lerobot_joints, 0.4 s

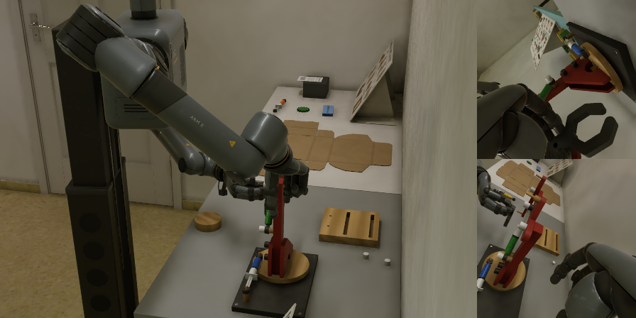R joints 32 124 -70 119 -20 39 84, 390 -359 303, -1 0 -100, 52 86 0, 34, tips 17 11 123, 27 81 125, 6 44 75, -13 41 66. L joints -26 34 -54 115 10 19 -100, 348 -9 157, 97 -22 -1, 22 97 -5, 16, tips 17 -31 123, 25 -63 125, 6 -63 124, -14 -43 56. Torso joints 760. Base. Camera 369 -1486 907, -6 91 -41, 100 6 -1
{"right_j1.pos": 32.3, "right_j2.pos": 123.8, "right_j3.pos": -70.2, "right_j4.pos": 118.9, "right_j5.pos": -19.9, "right_j6.pos": 39.0, "right_j7.pos": 83.9, "right_grip.pos": 36, "right_thumb_x.pos": 16.9, "right_thumb_y.pos": 11.4, "right_thumb_z.pos": 123.5, "right_index_x.pos": 26.6, "right_index_y.pos": 80.6, "right_index_z.pos": 125.0, "right_middle_x.pos": 5.6, "right_middle_y.pos": 43.8, "right_middle_z.pos": 74.6, "right_ring_x.pos": -13.1, "right_ring_y.pos": 40.6, "right_ring_z.pos": 66.5, "left_j1.pos": -26.2, "left_j2.pos": 33.5, "left_j3.pos": -54.3, "left_j4.pos": 115.4, "left_j5.pos": 10.5, "left_j6.pos": 18.8, "left_j7.pos": -99.5, "left_grip.pos": 17, "left_thumb_x.pos": 17.0, "left_thumb_y.pos": -30.8, "left_thumb_z.pos": 123.2, "left_index_x.pos": 25.0, "left_index_y.pos": -63.3, "left_index_z.pos": 125.0, "left_middle_x.pos": 5.6, "left_middle_y.pos": -63.0, "left_middle_z.pos": 124.0, "left_ring_x.pos": -13.6, "left_ring_y.pos": -42.7, "left_ring_z.pos": 56.1, "t1.pos": 759.8, "forward.pos": 0.0, "left.pos": 0.0, "turn_left.pos": 0.0}

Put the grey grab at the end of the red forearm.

{"right_j1.pos": 32.3, "right_j2.pos": 123.8, "right_j3.pos": -70.2, "right_j4.pos": 118.9, "right_j5.pos": -19.9, "right_j6.pos": 39.0, "right_j7.pos": 83.9, "right_grip.pos": 36, "right_thumb_x.pos": 17.0, "right_thumb_y.pos": 11.5, "right_thumb_z.pos": 123.5, "right_index_x.pos": 26.5, "right_index_y.pos": 80.6, "right_index_z.pos": 125.1, "right_middle_x.pos": 5.6, "right_middle_y.pos": 43.8, "right_middle_z.pos": 74.7, "right_ring_x.pos": -13.3, "right_ring_y.pos": 40.6, "right_ring_z.pos": 66.0, "left_j1.pos": -25.6, "left_j2.pos": 33.0, "left_j3.pos": -54.0, "left_j4.pos": 115.4, "left_j5.pos": 10.5, "left_j6.pos": 17.5, "left_j7.pos": -99.2, "left_grip.pos": 1, "left_thumb_x.pos": 19.6, "left_thumb_y.pos": -48.7, "left_thumb_z.pos": 117.3, "left_index_x.pos": 23.9, "left_index_y.pos": -52.7, "left_index_z.pos": 121.4, "left_middle_x.pos": 5.6, "left_middle_y.pos": -55.6, "left_middle_z.pos": 120.9, "left_ring_x.pos": -13.4, "left_ring_y.pos": -42.6, "left_ring_z.pos": 56.3, "t1.pos": 759.8, "forward.pos": 0.0, "left.pos": 0.0, "turn_left.pos": 0.0}
